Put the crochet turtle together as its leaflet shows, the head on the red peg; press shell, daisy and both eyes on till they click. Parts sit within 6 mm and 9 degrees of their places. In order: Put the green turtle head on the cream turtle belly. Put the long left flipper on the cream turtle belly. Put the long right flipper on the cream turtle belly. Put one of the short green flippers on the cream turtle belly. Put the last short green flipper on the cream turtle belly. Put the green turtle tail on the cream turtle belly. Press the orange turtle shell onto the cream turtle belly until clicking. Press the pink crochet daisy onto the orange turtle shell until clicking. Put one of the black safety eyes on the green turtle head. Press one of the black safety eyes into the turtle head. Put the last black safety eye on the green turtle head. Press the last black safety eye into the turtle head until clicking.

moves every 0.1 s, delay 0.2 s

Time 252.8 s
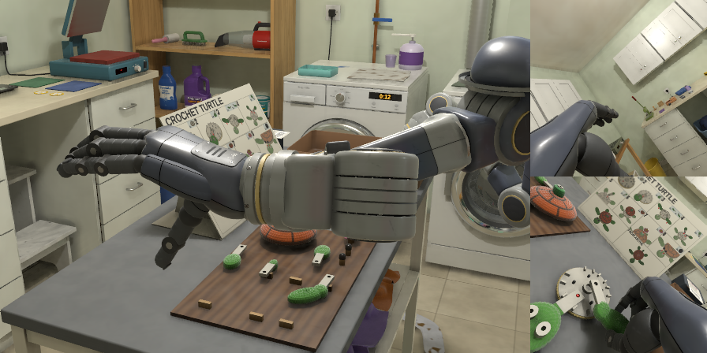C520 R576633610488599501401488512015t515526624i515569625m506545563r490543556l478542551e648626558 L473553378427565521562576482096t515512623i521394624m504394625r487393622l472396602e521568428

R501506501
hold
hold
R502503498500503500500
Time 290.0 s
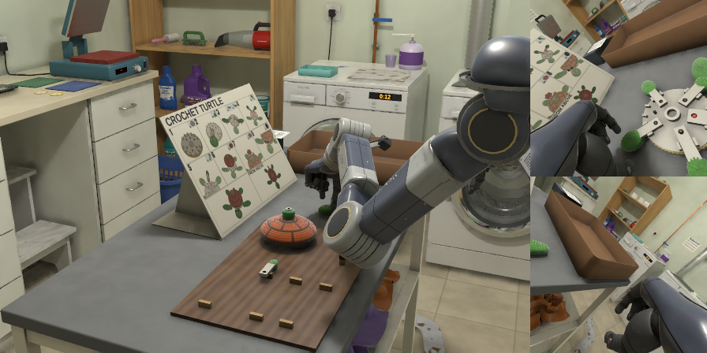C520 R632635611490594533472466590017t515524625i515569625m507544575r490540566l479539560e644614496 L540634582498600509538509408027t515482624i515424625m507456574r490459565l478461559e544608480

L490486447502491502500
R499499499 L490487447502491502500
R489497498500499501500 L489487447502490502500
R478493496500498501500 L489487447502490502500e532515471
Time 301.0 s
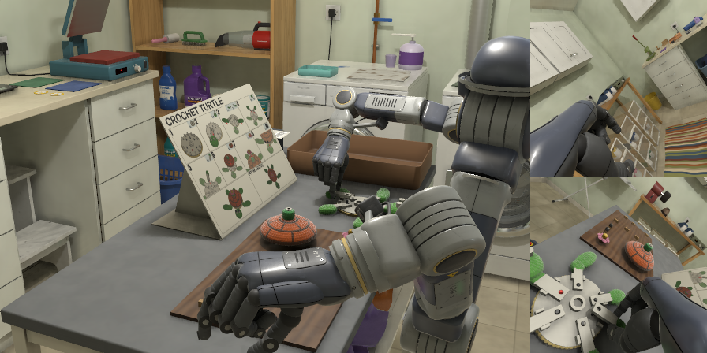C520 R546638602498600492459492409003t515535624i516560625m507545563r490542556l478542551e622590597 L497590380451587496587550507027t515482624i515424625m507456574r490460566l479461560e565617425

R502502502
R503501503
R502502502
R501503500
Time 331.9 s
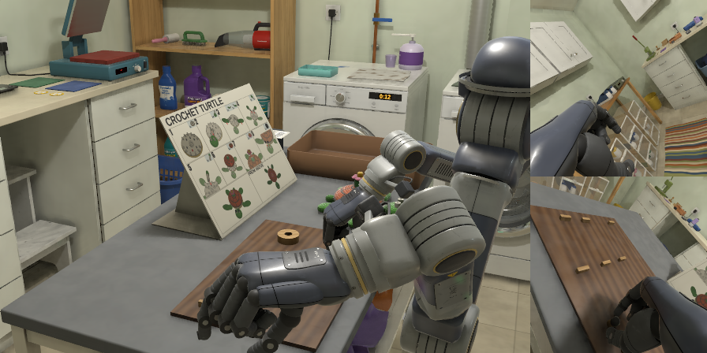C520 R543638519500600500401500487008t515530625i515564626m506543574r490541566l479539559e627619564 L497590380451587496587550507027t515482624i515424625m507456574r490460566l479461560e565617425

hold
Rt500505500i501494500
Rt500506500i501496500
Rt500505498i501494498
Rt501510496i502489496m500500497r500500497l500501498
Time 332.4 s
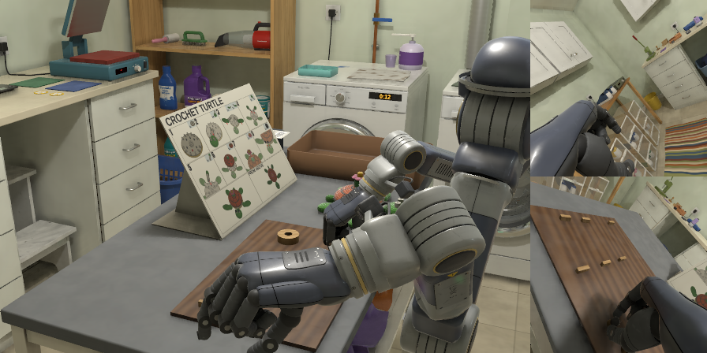C520 R543638519500600500401500487003t515534625i515561626m506543574r490541566l479539559e627619564 L497590380451587496587550507027t515482624i515424625m507456574r490460566l479461560e565617425

R501498500t501514494i502485494l501500497
R501491500t502514495m500500497r500500497l501501497
R501484500m500500497r500500497l501501498
R502481500m500500497l500500498e489493507
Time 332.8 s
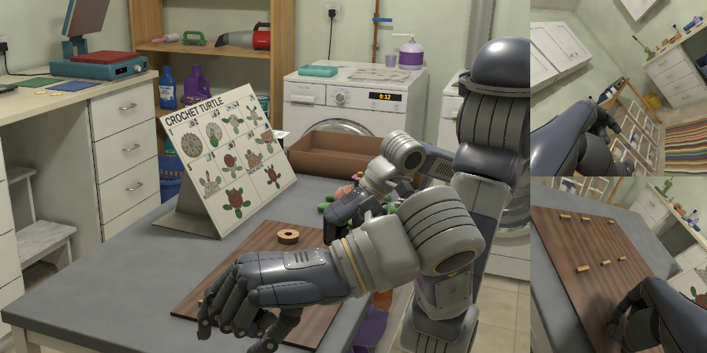C520 R542638519500600500401500487001t515535624i516559625m507543572r490541563l479539557e627619564 L497590380451587496587550507027t515482624i515424625m507456574r490460566l479461560e565617425

R501482501m500500497r500500497l500500498
R501489501
Rt502514495m500500497r500500497l500501498
hold
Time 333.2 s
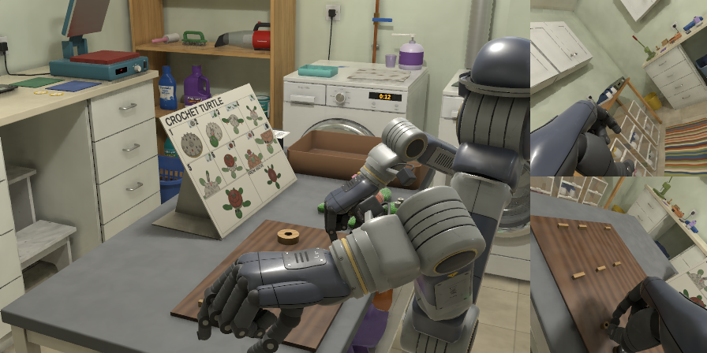C520 R543631520500600500401500487001t515535624i516559625m507544568r490541560l479540555e623616566 L497590380451587496587550507027t515482624i515424625m507456574r490460566l479461560e565617425

hold
R507498509499502506500m500500497r499501498l500501498
R514496518499505511500
R520494525499507514500
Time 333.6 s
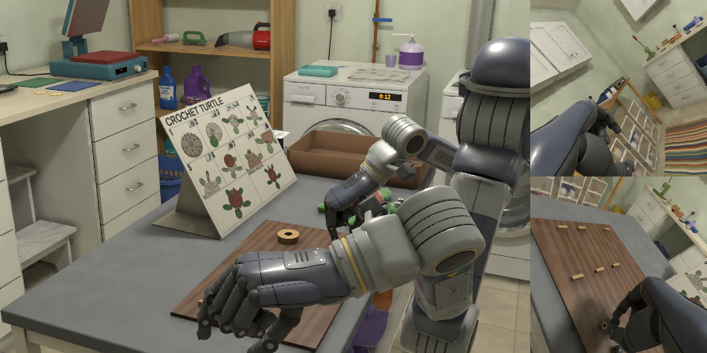C520 R543630519500600500401500487001t515535624i516559625m507544566r491541558l479540553e623616566 L497590380451587496587550507027t515482624i515424625m507456574r490460566l479461560e565617425

R522493529499507514500m500501499r500502499
R524493533499508513500
R524493535499510511500
R525492538500511508500
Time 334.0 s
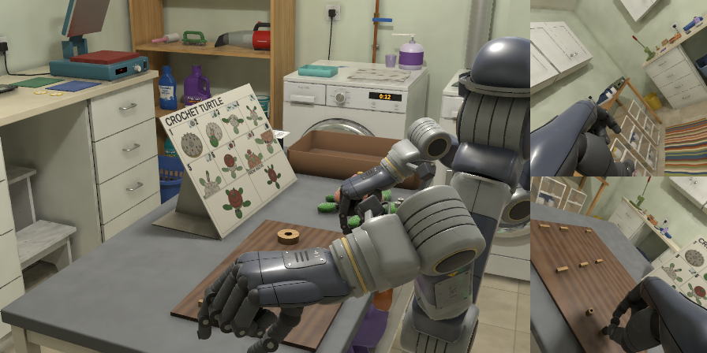C520 R549628530481598499402481496001t515535624i516559625m507544563r490542556l478541551e644625559 L497590380451587496587550507027t515482624i515424625m507456574r490460566l479461560e565617425

R526493541501511505500
R527495542501511502500
R527496542501511500500
R527497542501512498500
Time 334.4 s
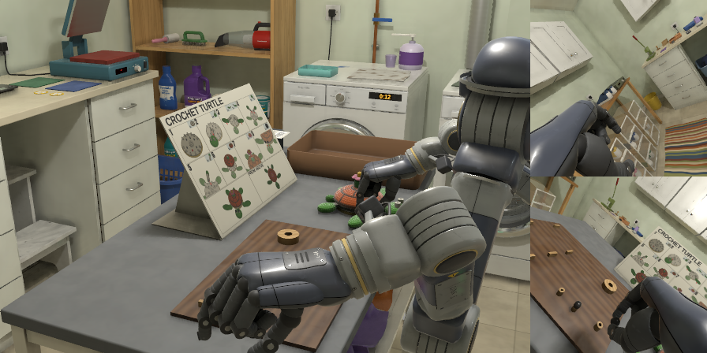C520 R559624546469595502406469511001t515535624i516559625m507545563r490543556l478541551e662627529 L497590379451587496587550507027t515482624i515424625m507456574r490460566l479461560e565617425

R526497542501512497500
R525497541499511495500
R525498541498511493500
R522499538497510490500
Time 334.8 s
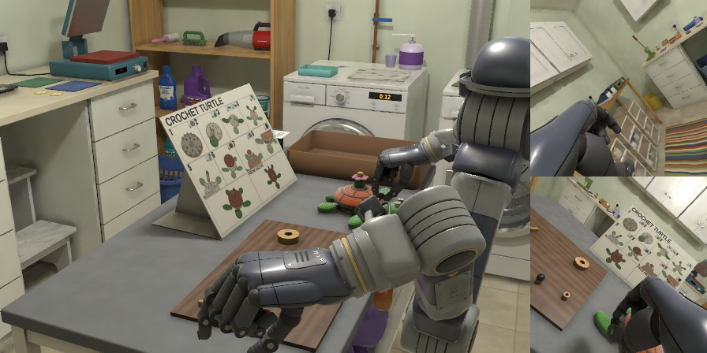C520 R570623565471595509409470527001t515535624i516559625m507545563r490543556l478541551e663625521 L497590380451587496587550507027t515482624i515424625m507456574r490460566l479461560e565617425

R518500533494508487500
R514502527493507487500
R512503523494506488500
R509506515495504491500
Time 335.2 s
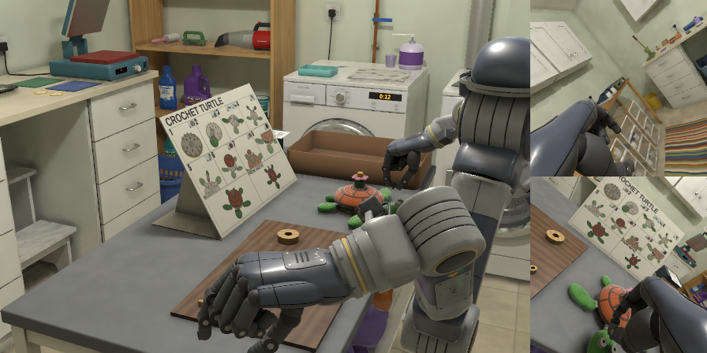C520 R580623581486599506410485541001t515535624i516559625m507545563r490543556l478541551e657628537 L497590380451587496587550507027t515482624i515424625m507456574r490460566l479461560e565617425

R505509507497502495500
R502508502
hold
hold
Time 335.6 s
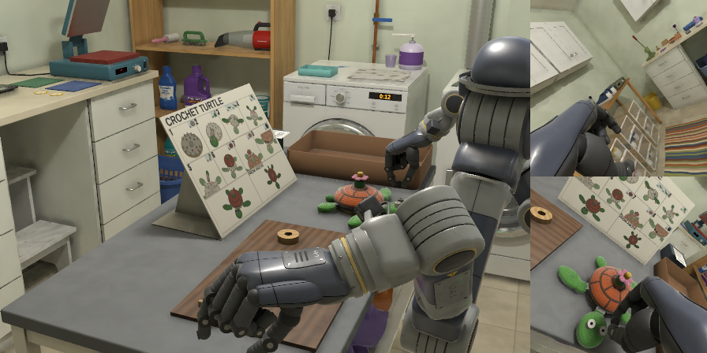C520 R583625588500600499412500548001t515535624i516559625m507545563r490543556l478541551e655628549 L497590380451587496587550507027t515482624i515424625m507456574r490460566l479461560e565617425

hold
R503504500
R505508499
R505509499
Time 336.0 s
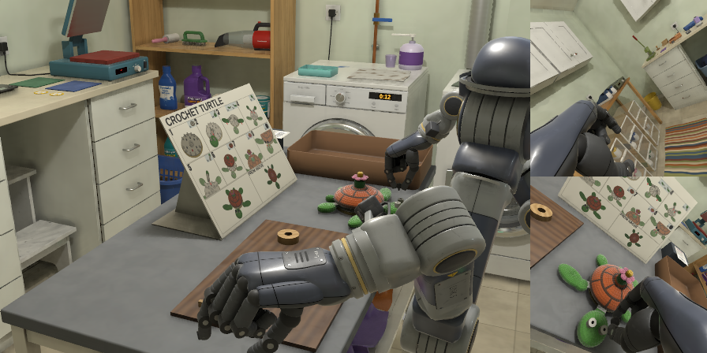C520 R583626588500600499412500548001t515535624i516559625m507545563r490543556l478541551e655628548 L497590380451587496587550507027t515482624i515424625m507456574r490460566l479461560e565617425

R504508499
R502507500
R502505500
R502505500
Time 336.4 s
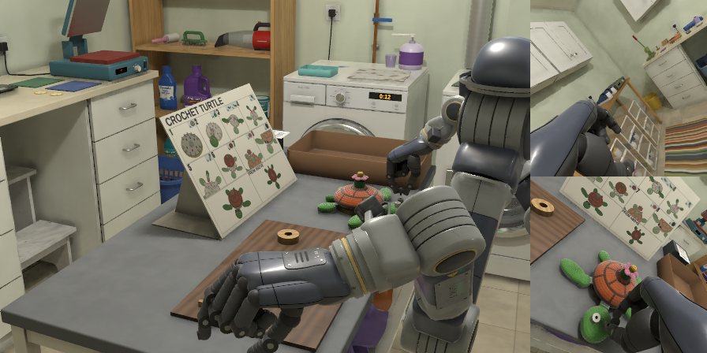C520 R585630587500600500412500548001t515535624i516559625m507545563r490543556l478541551e656628543 L497590380451587496587550507027t515482624i515424625m507456574r490460566l479461560e565617425

R501505500
R501503500
hold
hold
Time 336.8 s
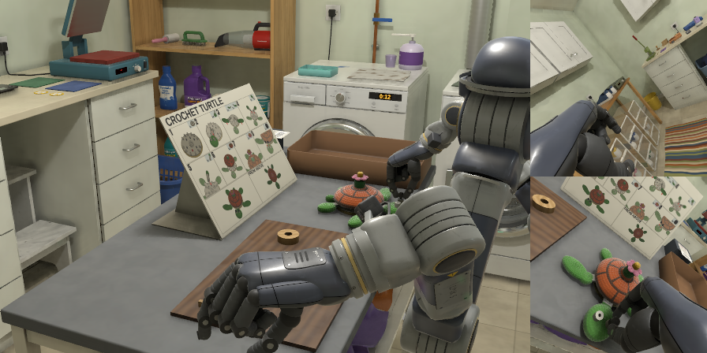C520 R585633587500600500412500548001t515535624i516559625m507545563r490543556l478541551e657628540 L497590380451587496587550507027t515482624i515424625m507456574r490460566l479461560e565617425

R501501500t503523491i504477490m500500501r500500501l500500501
R501502500t503522492i504478491
Rt501508498i500492498r499500500l501500500
Rt500499500i498501500m500500499r500500499l500500499
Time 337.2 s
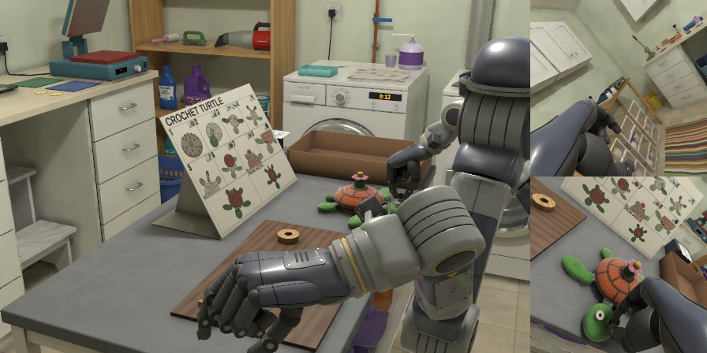C520 R585633587500600500412500548001t515535624i517558625m507545563r490543556l478541551e657628539 L497590380451587496587550507027t515482624i515424625m507456574r490460566l479461560e565617425

Rt501498500i499503500m500500499
Rt500497500i499504500
Rt501496500i499504500
Rt500494500i499506500m500499505r500500503l501498503
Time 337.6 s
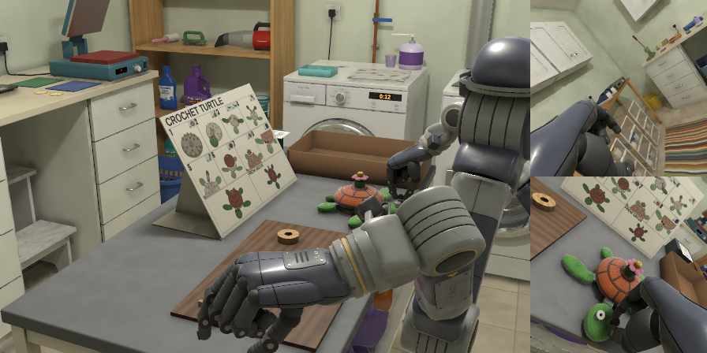C520 R585633587500600500412500548004t515533624i516560626m507545563r490543556l478541551e657628539 L497590380451587496587550507027t515482624i515424625m507456574r490460566l479461560e565617425

Rm500499504r500499504l501498505
Rm499499508r500498507l501499504
Rr500499504l500501504
Rm500501504r500501503l500500504
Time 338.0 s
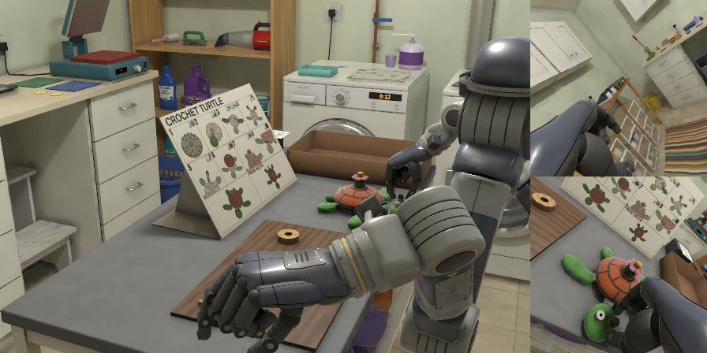C520 R585633587500600500412500548012t515528624i515566626m507544566r490542558l478540553e657628539 L497590380451587496587550507027t515482624i515424625m507456574r490460566l479461560e565617425

Rm500500502r500500502
R502499500m500500502l501499502
R505492499502500503500m500500502r500500502
R508486497504500506500m500500502r500500502
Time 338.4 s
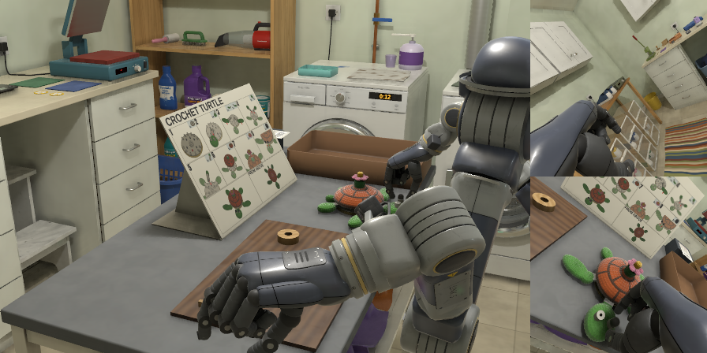C520 R585633587500600500412500548014t515527624i515568626m506544572r490542563l478540558e657628539 L497590380451587496587550507027t515482624i515424625m507456574r490460566l479461560e565617425

R512488494r500499501l500500501
R514494492r500499501
R510500495
R505504499
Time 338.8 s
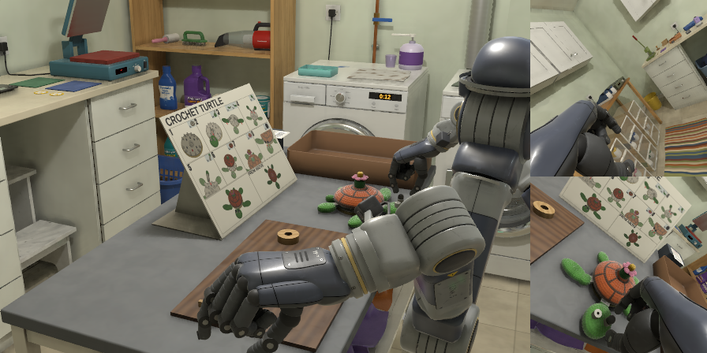C520 R587629586495600503412494548014t515527624i515568626m506543574r490541565l479539559e657628533 L497590380451587496587550507027t515482624i515424625m507456574r490460566l479461560e565617425

R502507501
R501509501
R501513500e498497485
R501516501i499501500e498497485
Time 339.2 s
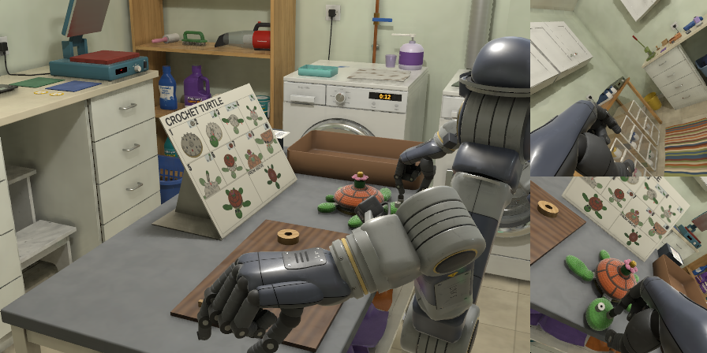C520 R590630585494600504412493547013t515527624i516567626m506543574r490540566l479539560e658627528 L497590380451587496587550507027t515482624i515424625m507456574r490460566l479461560e565617425

R502516501e499499490
Ri499502501
R502515501
Ri500503501
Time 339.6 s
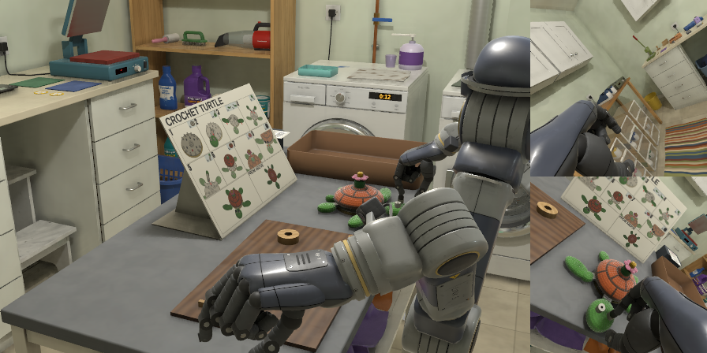C520 R589630585492600505412490547013t515527624i515566624m506543574r490540566l479539560e657626524 L497590379450587496586550507027t515482624i515424625m507456574r490460566l479461560e565617425

R502513501i499503502
R502505501
R501498501i499504502
R493498505i500503501
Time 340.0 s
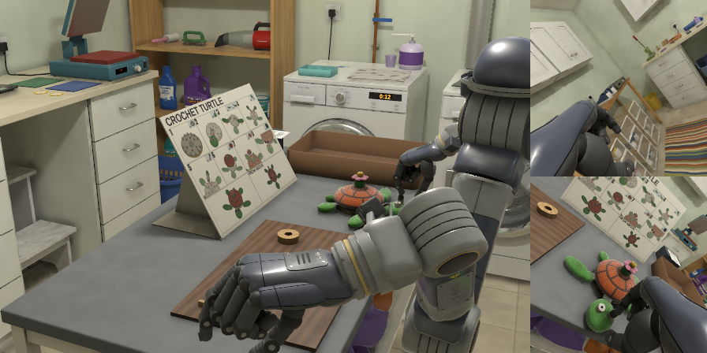C520 R589630585491599505412490547013t515527624i515566624m506543574r490540566l479539560e657627524 L497590379450587496586550507027t515482624i515424625m507456574r490460566l479461560e565617425

R487501508t500503500i500498500
R490507506t500504499i501492498m500500499l500500499
R495511503t500503500i500495499m500501500
R499508501t500502500i500495499
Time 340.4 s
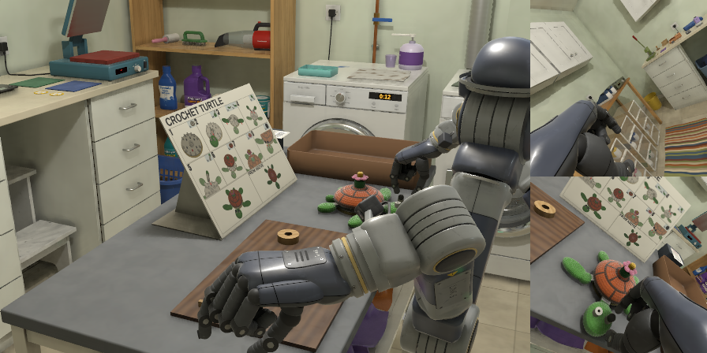C520 R587630587495600503412494548014t515527624i515569626m506543574r490540566l479539560e657628533 L497590380451587496587550507027t515482624i515424625m507456574r490460566l479461560e565617425

Rt501506499i501493499m500500498r500500498l500500498
Rt500501500i500499500m499500500r499500500l501500500
Rt500501501i500499501m500500501r500500501
Rt499500500i499500500m500500501r500500501
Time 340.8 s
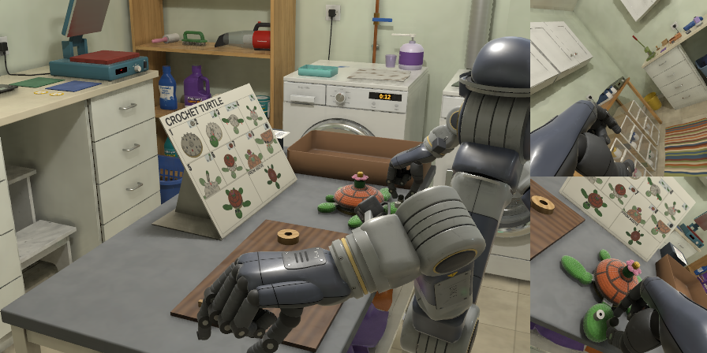C520 R585633587495600503412494547006t515532624i516561625m506544574r490540565l478539559e657628532 L497590380451587496587550507027t515482624i515424625m507456574r490460566l479461560e565617425

Rt500506498i501494498m500500499r500500499l500500499
Rt501512497i502489497m500500497r500500497l500500497
Rt501511497i502489497m500500497
Rm500500497r500500497l501500497
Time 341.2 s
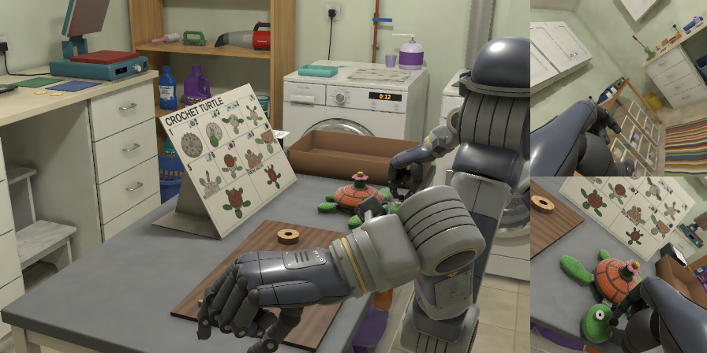C520 R585633587495600503412494548004t515533624i516559625m506544574r490540566l479539559e657628532 L497590380451587496587550507027t515482624i515424625m507456574r490460566l479461560e565617425

Rm500500497r500500497
Rm500500497l501501498
Rm500500497r500500497l500500498
hold
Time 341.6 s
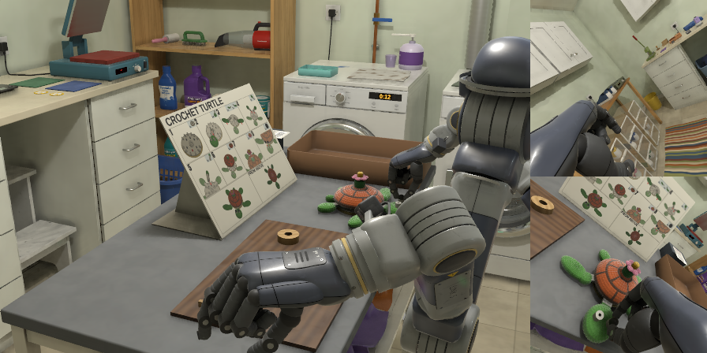C520 R585633587495600503412494548002t515534624i516558625m506544569r490540561l479539555e657628532 L497590380451587496587550507027t515482624i515424625m507456574r490460566l479461560e565617425

R501498500m500500497r500501497l500500498
R501497500
R501497500
Rm500500497r499501498l500501499
hold
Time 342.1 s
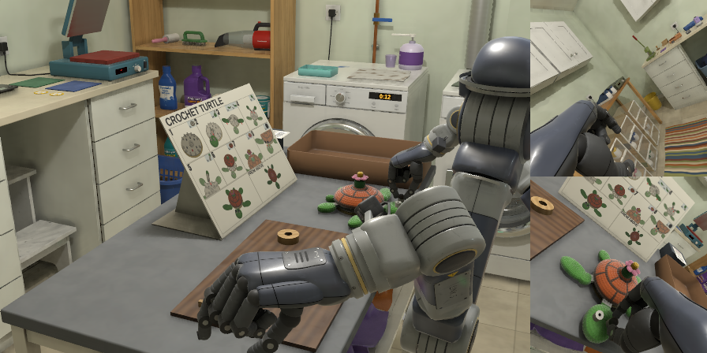C520 R585633587495600503412494548002t515534624i516558625m506544566r490541558l479540552e657628533 L497590380451587496587550507027t515482624i515424625m507456574r490460566l479461560e565617425

hold
R502501500m500501499r500502499l500501499
R502502500t501507498i501492497r500501500l500501500
R501502500t500502499i500497499m500500501
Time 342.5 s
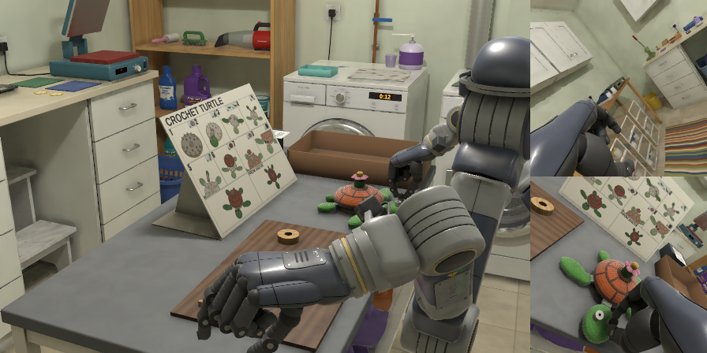C520 R585632587495600503412494548002t515534624i516558625m506544563r490542556l478541551e657628533 L497590380451587496587550507027t515482624i515424625m507456574r490460566l479461560e565617425

Rt500499500i500501500m500499501r500499500l500499501
Rt500498500i500503500r500499500
Rt500497500i500504500
Rt500497500i500504500
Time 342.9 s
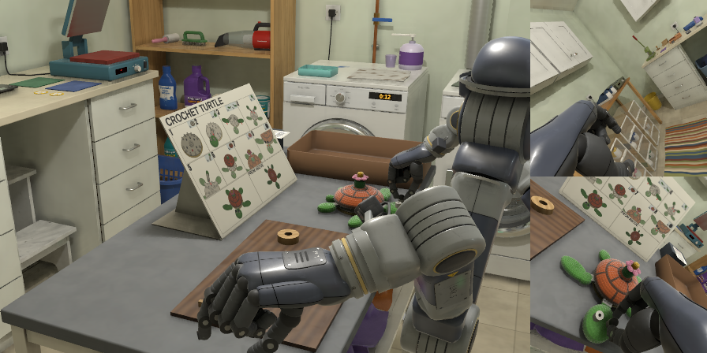C520 R585633587495600503412494548004t515533624i516559625m507544563r490542556l478541551e657628532 L497590380451587496587550507027t515482624i515424625m507456574r490460566l479461560e565617425

Ri499504500m500500501r500500501l501500501
Rt500498500m500500504r500499504
Ri499502500l501499505
Rm500499508r500499507
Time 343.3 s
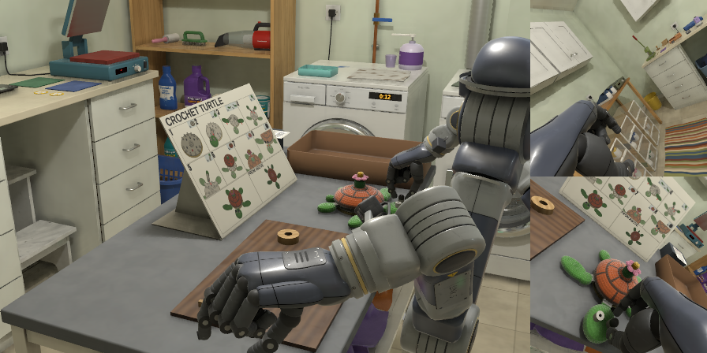C520 R585633587495600503412494548009t515530624i516564625m507544564r490541557l478540552e657628532 L497590380451587496587550507027t515482624i515424625m507456574r490460566l479461560e565617425

R501498500t500497500i500502500m500500506
R501490499500500501500m500500505r500500504l500500502
R499481496501499502500r500500502l500500502
R494482487504496506500m500500502
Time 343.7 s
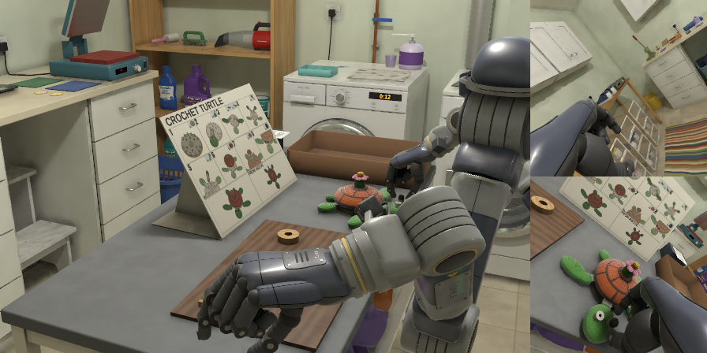C520 R585633587495600503412494548011t515528624i515566625m507543571r490540564l479539557e657628533 L497590380451587496587550507027t515482624i515424625m507456574r490460566l479461560e565617425

R488488477506493511500l500500502
R483492468506490512500
R479494463506489510500
R476495460504487508500
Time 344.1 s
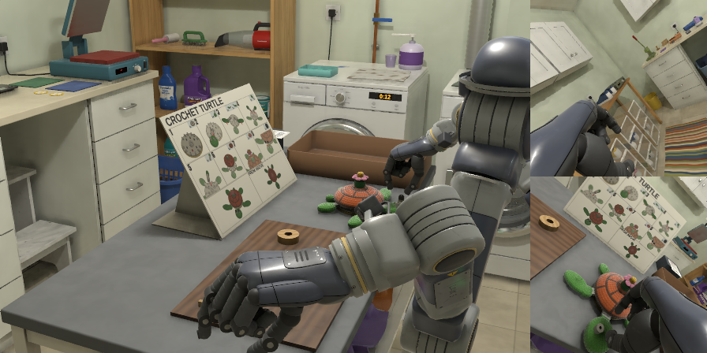C520 R582626582485599508411484542014t515526624i515568625m507543574r490540566l478539559e658627529 L497590380451587496587550507027t515482624i515424625m507456574r490460566l479461560e565617425

R473497459501486505500e506498494
R472498459500486503500e502502511
R472499458499487501500
R471499457499486498500
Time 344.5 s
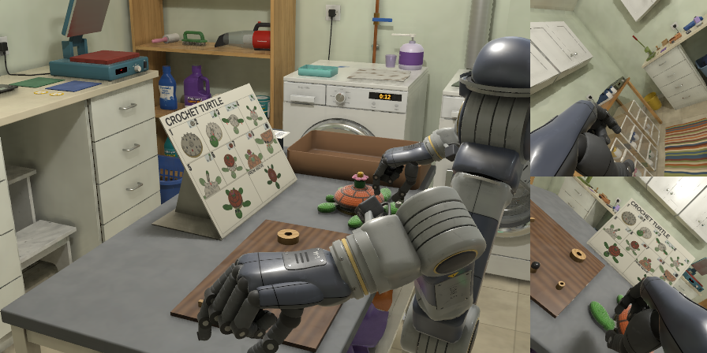C520 R570624565472596509407471523014t515526624i515568625m507543574r490540566l478539560e662625520 L497590380451587496587550507027t515482624i515424625m507456574r490460566l479461560e565617425

R472500458499486496500
R475503463499488492500e468498582
R477503468499489490500e454488575
R479501472499491487500
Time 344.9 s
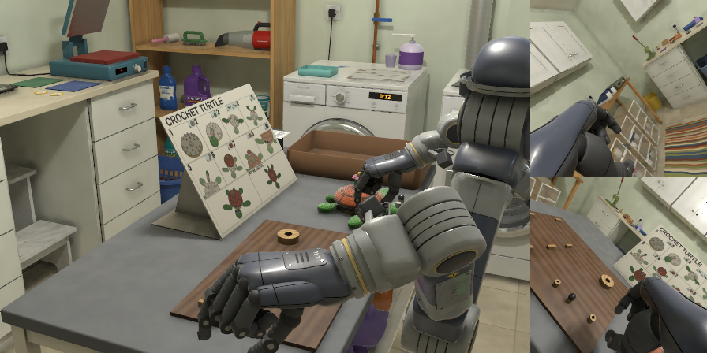C520 R558624546474596503404474504014t515526624i515568625m507543574r490540566l478539560e658628541 L497590380451587496587550507027t515482624i515424625m507456574r490460566l479461560e565617425

R482502475500492485500
R487505482500495488500
R493510490500497493500
R498509496
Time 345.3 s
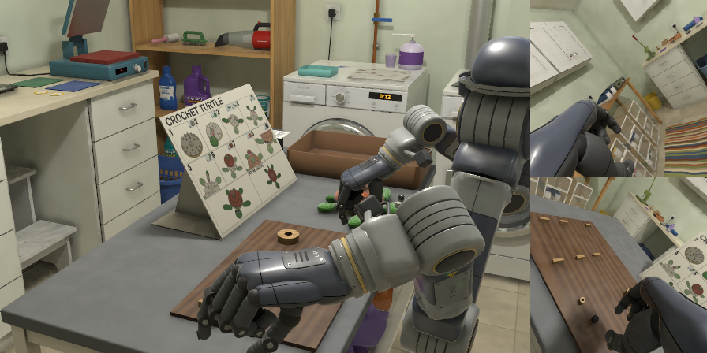C520 R549626533493600500401493490014t515526624i515568625m507543574r490540566l478539560e635620567 L497590380451587496587550507027t515482624i515424625m507456574r490460566l479461560e565617425

hold
R502500500499500500500
hold
R501500500500500500500
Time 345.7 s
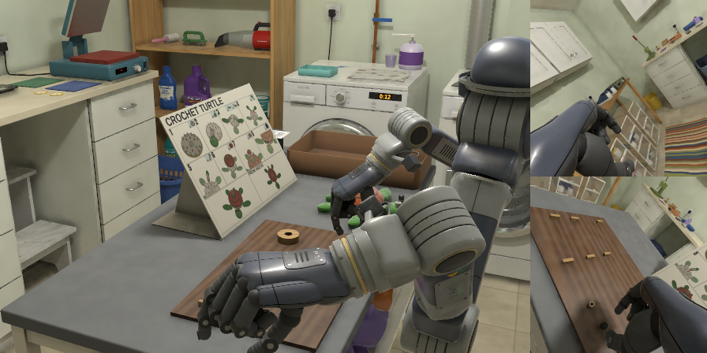C520 R547629530499600500401500487014t515526624i515568625m507543574r490540566l478539560e630618568 L497590380451587496587550507027t515482624i515424625m507456574r490460566l479461560e565617425

hold
R501505501
R501511501
R501515501
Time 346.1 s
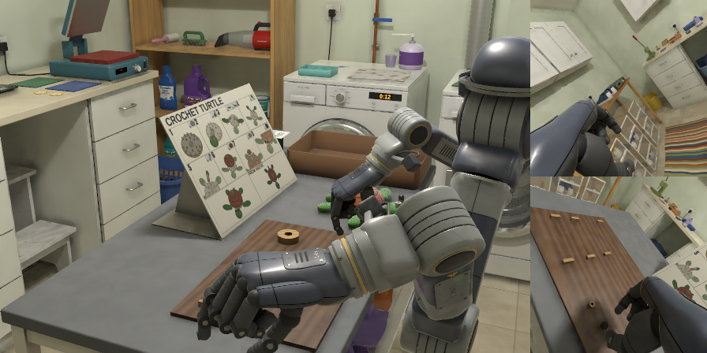C520 R547629530500600500401500487014t515526624i515568625m507543574r490540566l478539560e630618568 L497590380451587496587550507027t515482624i515424625m507456574r490460566l479461560e565617425

R501515500t500501500i500498500
R501513500
R501511500t501506499i501494499m500500499r500500499l501500499
R501507500t500503500i500497500m499500500r500500501l501500500
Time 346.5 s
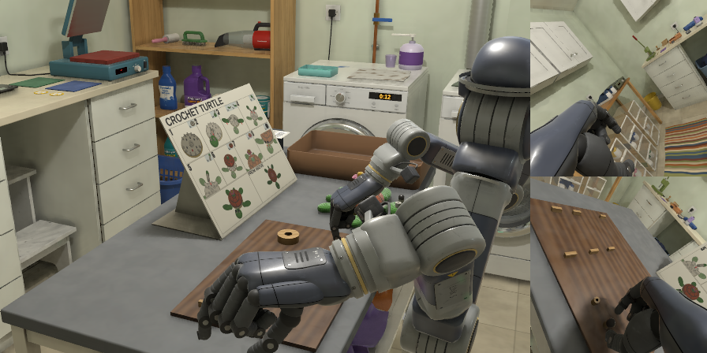C520 R547636530500600500401500487013t515526624i515567625m507543574r490540566l478539560e634620566 L497590380451587496587550507027t515482624i515424625m507456574r490460566l479461560e565617425

Rt500503499i500497499r500501500
Rt499498501i499501501r500500501
Rt500499500i500499500
Rt500504500i500495499m500500499r500500498l500500499
Rt500504500i500495500m500500501r500500499l500499500
Rt500503501i500497501r499500500
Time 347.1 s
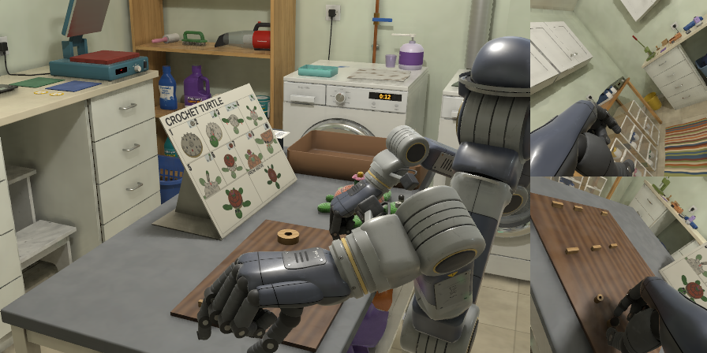C520 R547638530500600500401500487009t515529624i515564625m506543574r490540566l479539560e636621565 L497590380451587496587550507027t515482624i515424625m507456574r490460566l479461560e565617425

Rt500502501i500503501r500500501l500500501
Rt500503501
Rt500505500
Rt500506500
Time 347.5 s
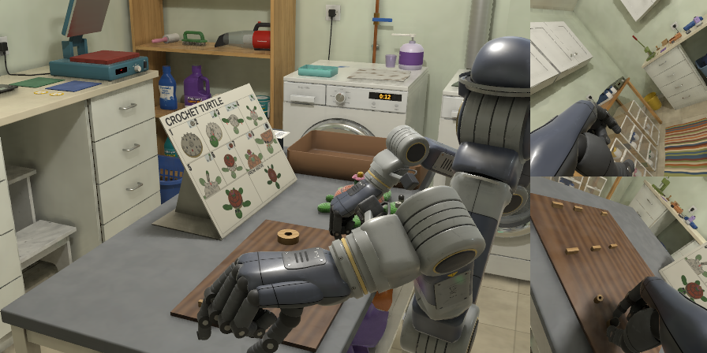C520 R547638530500600500401500487004t515533624i516561626m506543575r490540566l479539560e636621565 L497590380451587496587550507027t515482624i515424625m507456574r490460566l479461560e565617425

Rt500503499i500497499
Rt501508497i501491498m500500498r500500499l500500498
Rt501513495i502487496m500500497r500500497
Rt501515494i502486495m500500497l501500497
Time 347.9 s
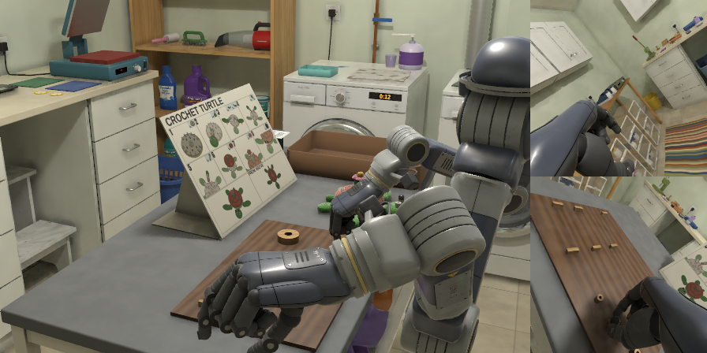C520 R547638530500600500401500487002t515536625i516562626m506543575r490540566l479539560e636621565 L497590380451587496587550507027t515482624i515424625m507456574r490460566l479461560e565617425

Rt501515495m500500497r500500497
R501493501m500500497r500500497l501501497
R501485501t501510497i501491497m500500497r500500497
R501481500t501506498i501495499m500500497r500500497l500500498
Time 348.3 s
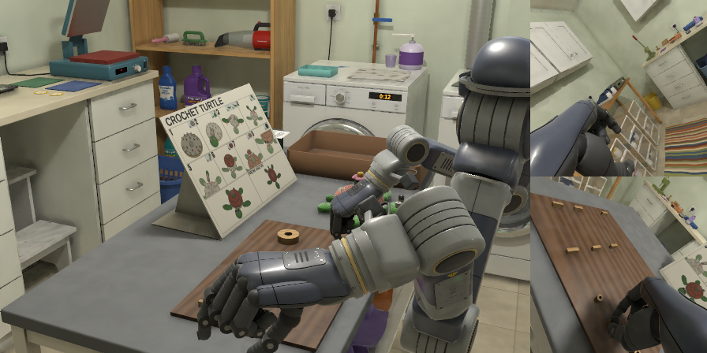C520 R547638530500600500401500487000t515537624i516560625m506544572r490540563l479539557e636621565 L497590380451587496587550507027t515482624i515424625m507456574r490460566l479461560e565617425

R501482500m500500497r500500497l500500498
R501488500m500500497r500501498
R501495500i501493498m500500497l500501499
hold
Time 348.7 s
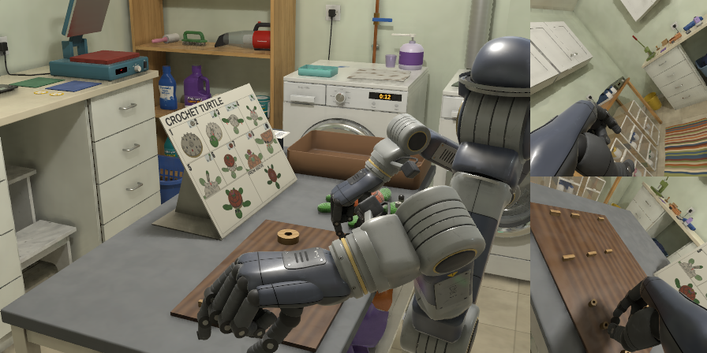C520 R547631530500600500401500487001t515537624i516561626m506544568r490540559l479540554e632619567 L497590380451587496587550507027t515482624i515424625m507456574r490460566l479461560e565617425

Rm500501499r499502499
R502500501
R507498508500501505500
R514496516500503510500e536514488
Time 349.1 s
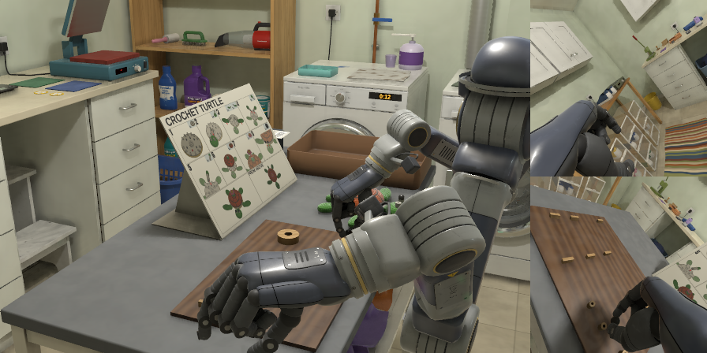C520 R547630530500600500401500487001t515536624i516561626m506544565r490542558l479541553e631619567 L497590380451587496587550507027t515482624i515424625m507456574r490460566l479461560e565617425

R521494524500504514500e551519473
R524493529501505514500e556520450
R526492534501507512500t501507498e547515430
R527493539502508509500t501508498i501491497m500500499l500501499e532506424
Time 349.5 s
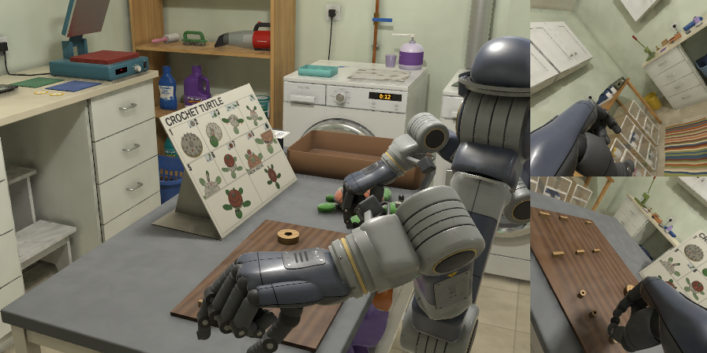C520 R552628538484599500402484492001t515536624i516561626m506545565r490542558l478541553e645624561 L497590380451587496587550507027t515482624i515424625m507456574r490460566l479461560e565617425

R529494541502508505500t501510497i501490497r500500499e515499437
R530495542502508501500t501511496i501488496r500501499l500501498e504496459
R529497543501508498500t502513496i502487496m500500499r500501499
R529498543501508496500t501514495i502486495
